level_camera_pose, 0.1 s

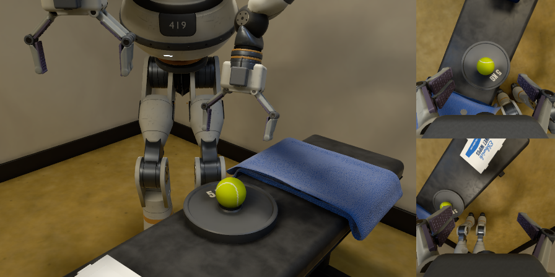R -193 150 583, 0 100 0, -100 0 -3, 120. L 60 313 711, -12 94 -32, -94 0 34, 120. Camera 938, 0 41 91, 100 -1 0
R452538396500600500400500497120 L515578428488594468406500534120

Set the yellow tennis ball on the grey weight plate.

done
